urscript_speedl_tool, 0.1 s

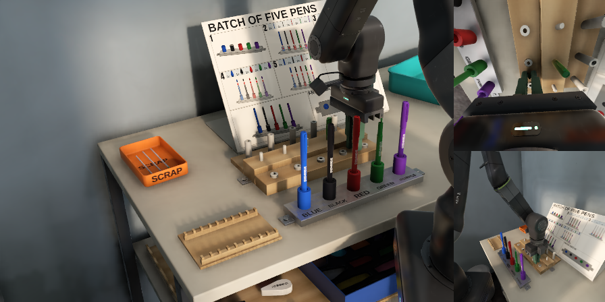R 227 510 954, 0 100 0, -44 0 90, 7. Camera 550, -3 47 88, 100 7 0

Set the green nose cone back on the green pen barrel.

speedl(in_tool([-0.004, 0.010, -0.034, 0.00, 0.00, 0.00]), a=5)
rq_move(240)
